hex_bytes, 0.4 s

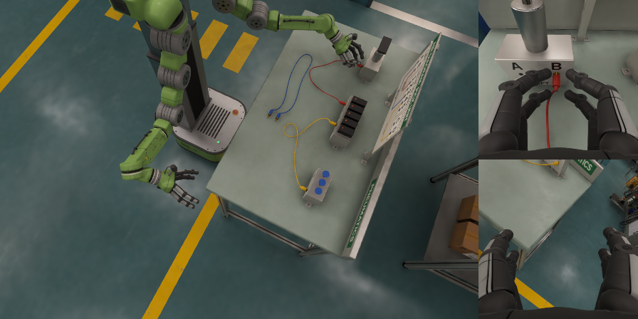R -191 1230 294, 83 53 -16, 10 -43 -90, 126, tips 18 -74 147, 18 74 147, -18 74 147, -18 -74 147. L 568 1284 946, 74 54 -41, -48 0 -88, 20, tips 18 18 147, 18 -18 147, -18 -18 147, -18 18 147. Base. Camera 1361, -1 95 32, 100 1 0

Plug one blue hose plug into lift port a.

8008008008008008000008008008008008008008008008008008008007D9AAE58C567686A11D82800800800800800800800800800800800800800800800
